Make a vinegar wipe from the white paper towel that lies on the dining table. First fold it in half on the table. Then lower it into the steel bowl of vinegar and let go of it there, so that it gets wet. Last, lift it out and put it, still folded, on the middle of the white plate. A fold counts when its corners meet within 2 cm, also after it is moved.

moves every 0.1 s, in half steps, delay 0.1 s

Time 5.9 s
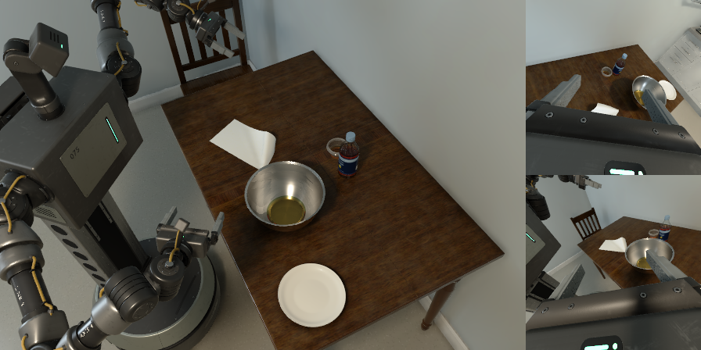C551 R440720404518530594598502481110e374725318 L462708557581552472473490404110e351670606

hold
R500494500 L500494500
R500480500e500482500 L500480500e500482500
R500462500e500464500 L500462500e500464500
R500450500e500450500 L500450500e500450500
R498450499e500450500 L498448499e498450499
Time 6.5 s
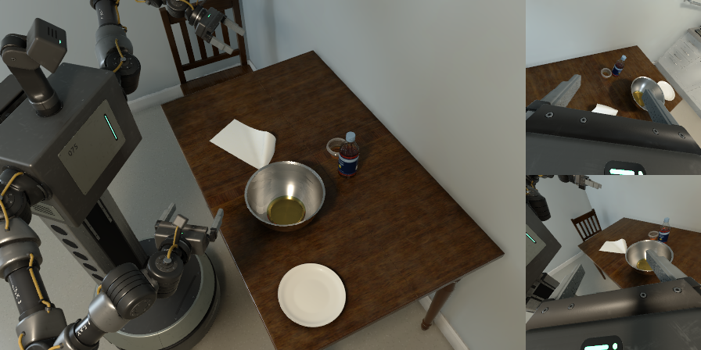C551 R440715404518530594598502481110e374722318 L463703556581552472473490404110e351667606

R498454499e500454500 L500454500e500454500
R500470500e498466499 L500470500e501466503
R500488500
hold
hold
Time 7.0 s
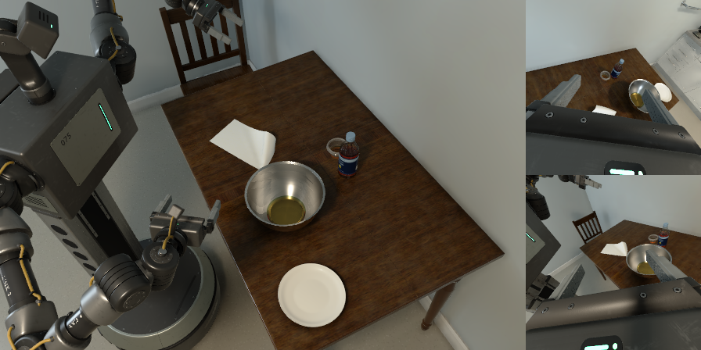C551 R440708404518530594598502481110e374713318 L462696556581552472473490404110e352658606

hold
hold
L500516515501498503495
L501536530503496505487
L502562547503494509500
L501580557503492511479
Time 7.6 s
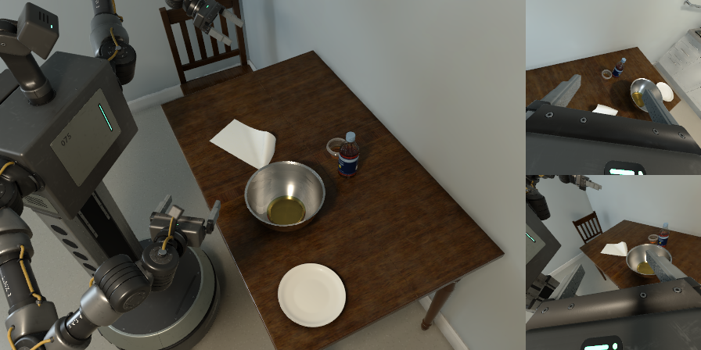C551 R440708404518530594598502481110e374713318 L463699559580553473474490404109e351659607

L496596559505490512500
L490600558505490512491
L482604549505490512500
L478606543504490514492
L471608533504490514500
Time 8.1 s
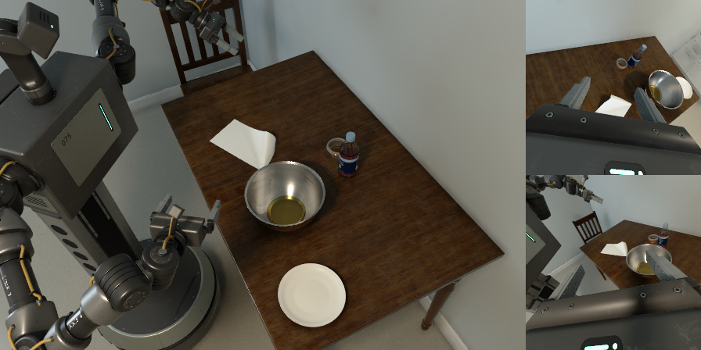C551 R440708404518530594598502481110e374713318 L461721572577561480482491402079e351668609

L467610525504490514491
L462608519505490512500
L458608514506490513490
L453608508506490514500
L451604503506490514490e499548504
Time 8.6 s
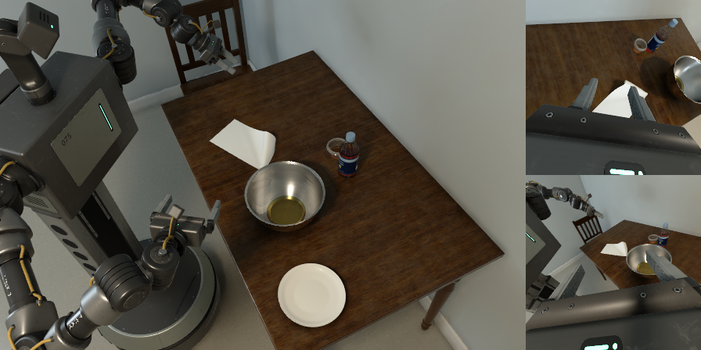C551 R440708404518530594598502481110e374713318 L453747578571569489491493401052e350677611

L448604500504490514500e497550503
L444602497504488514489e491554501
R500498500 L442602496505488516500e496554501
L444600497505488516492e492562498
L451596503505490516500e491562495
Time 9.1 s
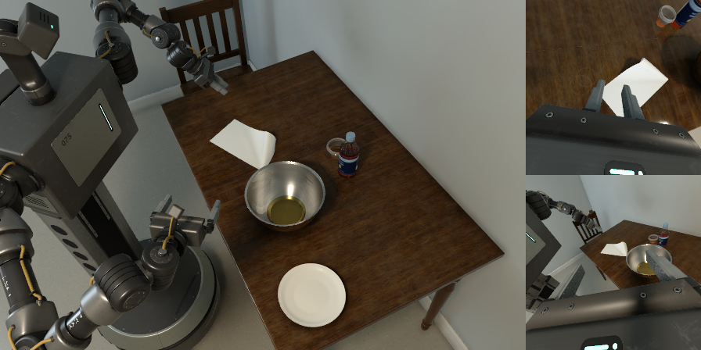C551 R440708404518530594598502481110e374713318 L440773578563578498501496400031e349690611

L457590509504490514496e490560491
L469570511503492511500
L480544508502494507500
L491522503
hold
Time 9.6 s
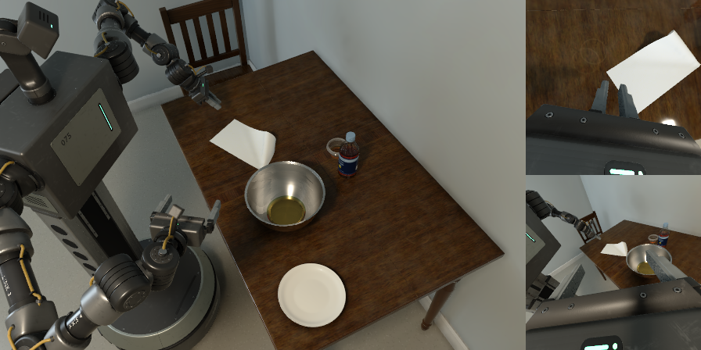C551 R440708404518530594598502481110e374713318 L431791580555584505509500400019e347702610

hold
hold
hold
L515514500
L529532501
L547552505e529570495
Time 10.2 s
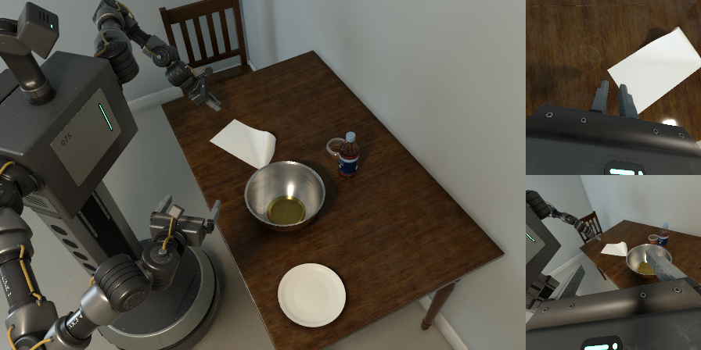C551 R440708404518530594598502481110e374713318 L432793580554584505510500400019e347703609

L553564506e500622466
L553566505e482652444
L546560500e486648432
L532546500e493608443
L517536499e495572456
